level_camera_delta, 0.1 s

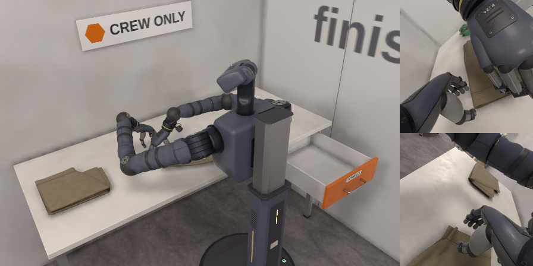R -234 1007 1479, 8 100 4, -89 9 -45, 45, tips 15 17 124, 21 77 125, 4 77 125, -13 78 122, -28 80 109. L -314 1007 1593, 5 100 4, -78 7 -62, 46, tips 15 -16 124, 21 -78 126, 4 -77 126, -13 -78 122, -27 -80 109. Base. Camera 1877, -2 51 86, 100 4 0

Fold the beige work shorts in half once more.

R497515501500498500501t500500500i501500500m500500500r500500500l500500500 L502515496501502499499t500500500i500500500m500499500r500500500l500500500 B500500500
